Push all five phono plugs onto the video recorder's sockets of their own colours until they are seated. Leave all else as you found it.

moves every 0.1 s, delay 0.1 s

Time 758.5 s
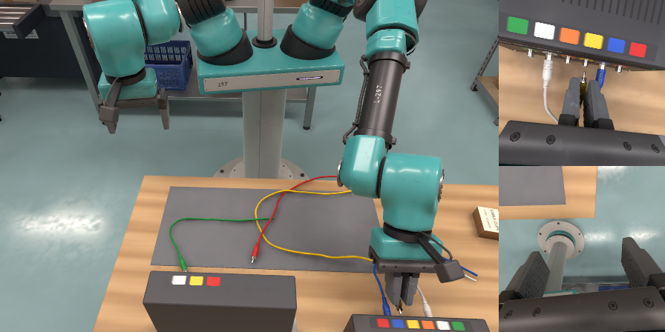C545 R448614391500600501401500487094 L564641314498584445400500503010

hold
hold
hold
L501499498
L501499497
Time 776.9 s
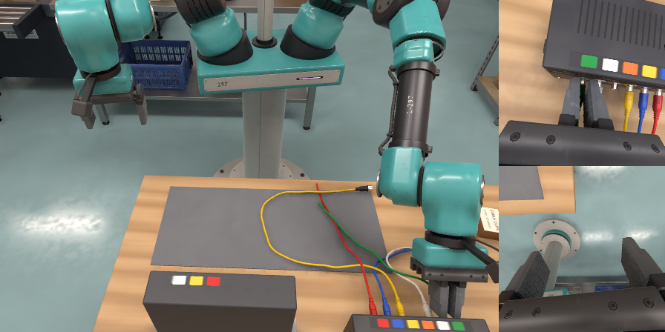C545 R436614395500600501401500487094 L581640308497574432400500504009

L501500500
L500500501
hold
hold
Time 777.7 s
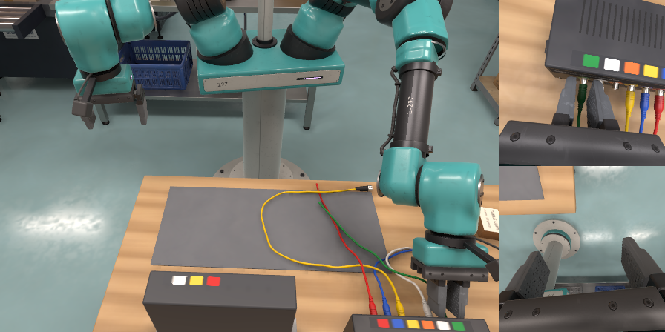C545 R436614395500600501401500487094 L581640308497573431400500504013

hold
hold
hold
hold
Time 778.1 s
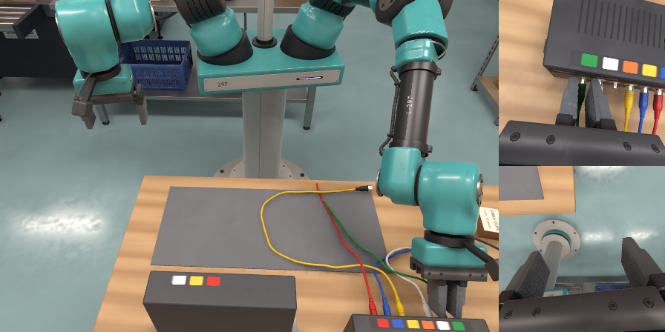C545 R436614395500600501401500487094 L581640308497573431400500504013

hold
L500491506
L500480513500500500540
L501468520500500500540
L501463524500500500540
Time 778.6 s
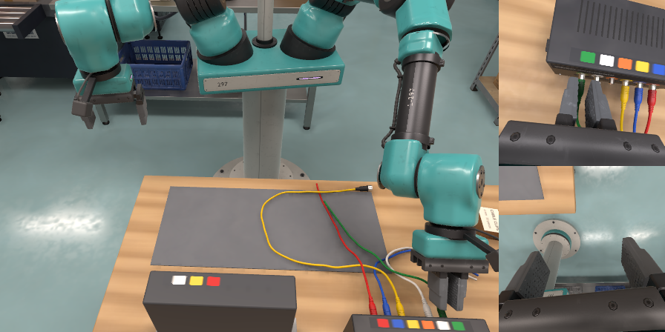C545 R436614395500600501401500487094 L581634312498572431400500504021

L501466523500500500540
L500478518501501500540
L500489510501501501540
L500497503500500501540
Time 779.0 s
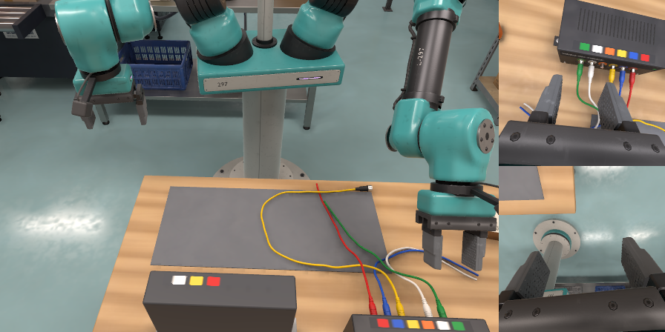C545 R436614395500600501401500487094 L581621320497573431400500504057

L500501500500500500532
L500500500
hold
hold
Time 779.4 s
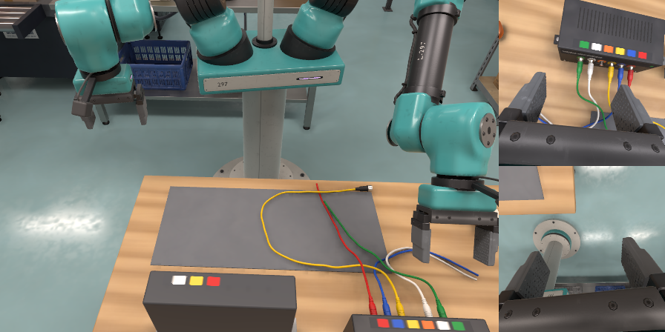C545 R436614395500600501401500487094 L581621321497573431400500504093

hold
hold
hold
hold
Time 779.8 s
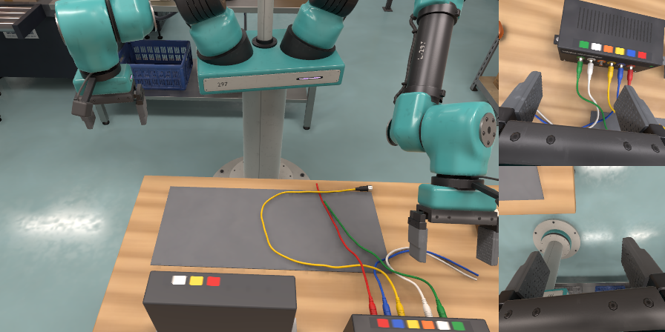C545 R436614395500600501401500487094 L581621321497573431400500504094

hold
hold
hold
hold
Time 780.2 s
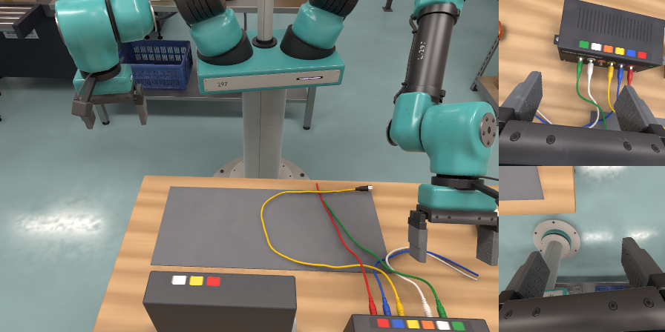C545 R436614395500600501401500487094 L581621321497573431400500504094

done
